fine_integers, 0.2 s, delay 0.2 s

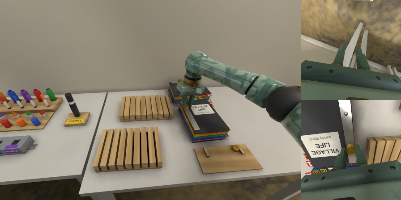R 607 -290 938, 0 0 -100, -3 100 0, 24. L 294 149 662, 19 -22 -96, 8 97 -21, 28. Base. Head -12 37. Camera 172 -18 1337, 78 -17 -61, -21 -98 0
60666,-28986,93816,415,-31394,-39,2418,29380,14893,66161,898,29188,-3234,2850,0,0,0,-2143,6494

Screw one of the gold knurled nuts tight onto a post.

60494,-29068,93755,-13198,-28447,-42,1823,29356,14887,66178,899,29184,-3233,2850,2,13,2,-2144,6499
